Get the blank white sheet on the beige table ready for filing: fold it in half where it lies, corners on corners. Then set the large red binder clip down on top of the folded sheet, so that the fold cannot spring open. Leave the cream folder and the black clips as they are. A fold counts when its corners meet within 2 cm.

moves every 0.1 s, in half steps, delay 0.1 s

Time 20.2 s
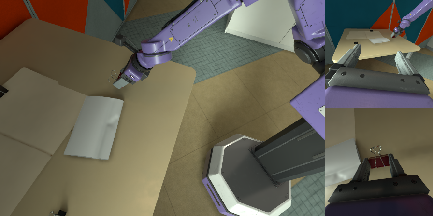C558 R474632358445582514524500597051e565530356 L561597233421507561561510578094e677556182

R441474378500476500500
R438490374499474502500
R440508375499476502500
R440524380497476501500
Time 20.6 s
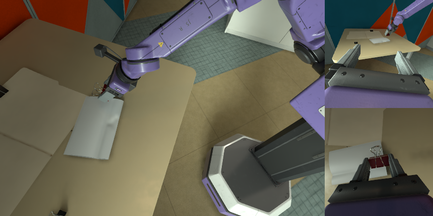C558 R464628339443582507511499599051e562534355 L561597233421507561561509579094e677556182

R448540395497478501500
R458552416497480501500
R474556446499486502500
R487554473
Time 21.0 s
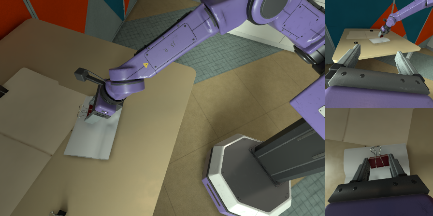C558 R456634323443582500500500600051e556546351 L561597233421507561561509579094e678556182

R497542489
R501530498
R500516500
hold
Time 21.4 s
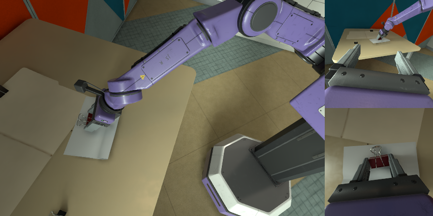C558 R455640321443582498497500600051e553552349 L561597233421507561561509578094e677556182

hold
hold
hold
R502500501500500500520
hold
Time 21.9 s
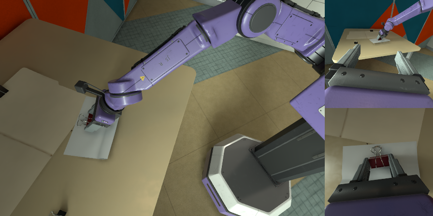C558 R455641321443582498497500600050e553553349 L561597233421507561561509578094e677556182

hold
R500500500
R503490499
R509474500
R520446501
